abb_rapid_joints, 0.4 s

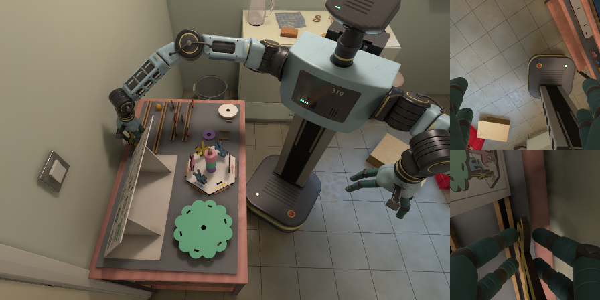R joints -64 121 24 56 -59 58 -130, 489 -618 66, 6 -15 -99, 39 -91 16, 13, tips 18 -14 131, 19 15 131, -19 14 131, -19 -15 131. L joints 112 68 -80 122 -66 111 -31, 356 252 307, 0 0 -100, 0 -100 0, 112, tips 19 66 131, 19 -66 131, -19 -66 131, -19 66 131. Torso joints 731. Base. Camera 790 59 936, -45 -30 -84, -55 83 0
T_ROB_R: MoveAbsJ [-64.4,120.7,23.7,55.6,-58.9,58.1,-129.9], vmax, fine, tool0;
T_ROB_R: g_MoveTo 13.1;
T_ROB_R: Set_thumb [18.3,-13.9,131.0];
T_ROB_R: Set_index [18.6,15.4,130.8];
T_ROB_R: Set_middle [-18.6,14.2,131.0];
T_ROB_R: Set_ring [-18.6,-14.8,131.1];
T_ROB_L: MoveAbsJ [111.5,68.3,-79.9,122.3,-66.0,110.5,-30.9], vmax, fine, tool0;
T_ROB_L: g_MoveTo 111.7;
T_ROB_L: Set_thumb [18.6,66.1,131.0];
T_ROB_L: Set_index [18.6,-66.1,131.0];
T_ROB_L: Set_middle [-18.6,-66.1,131.0];
T_ROB_L: Set_ring [-18.6,66.1,131.0];
Set_torso [731.0];
Set_base [0.0,0.0,0.0];

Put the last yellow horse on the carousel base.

T_ROB_R: MoveAbsJ [-64.7,120.8,23.8,55.3,-58.8,58.0,-130.0], vmax, fine, tool0;
T_ROB_R: g_MoveTo 0.0;
T_ROB_R: Set_thumb [18.3,-5.8,131.1];
T_ROB_R: Set_index [18.6,9.2,130.8];
T_ROB_R: Set_middle [-18.6,6.5,131.1];
T_ROB_R: Set_ring [-18.6,-7.0,131.1];
Set_base [0.0,-0.1,0.0];
